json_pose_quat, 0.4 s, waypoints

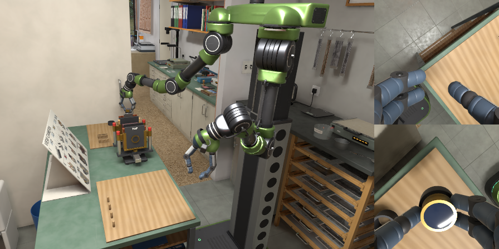R 462 -764 983, -6 3 -100, -81 58 6, 30, tips 0 -23 145, 12 24 146, -12 24 146. L 432 327 1114, 26 1 -97, 74 -64 19, 25, tips 0 22 145, 12 -21 147, -12 -21 147. Base. Camera 780 1023 1605, -37 -85 -38, -92 38 4
{"right": {"position": [0.462, -0.764, 0.983], "rotation": [0.018, 0.458, -0.889, -0.027], "gripper": 0.030, "thumb": [0.000, -0.023, 0.145], "index": [0.012, 0.024, 0.146], "middle": [-0.012, 0.024, 0.146]}, "left": {"position": [0.432, 0.327, 1.114], "rotation": [0.051, 0.899, 0.419, 0.119], "gripper": 0.025, "thumb": [0.000, 0.022, 0.145], "index": [0.012, -0.021, 0.147], "middle": [-0.012, -0.021, 0.147]}, "base": [0.000, 0.000, 0.000]}

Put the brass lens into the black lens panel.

{"right": {"position": [0.465, -0.746, 1.118], "rotation": [0.075, 0.568, -0.814, -0.101], "gripper": 0.015, "thumb": [0.000, -0.012, 0.141], "index": [0.012, 0.013, 0.143], "middle": [-0.012, 0.014, 0.144]}, "left": {"thumb": [0.000, 0.021, 0.145], "index": [0.012, -0.020, 0.147], "middle": [-0.012, -0.020, 0.147]}}
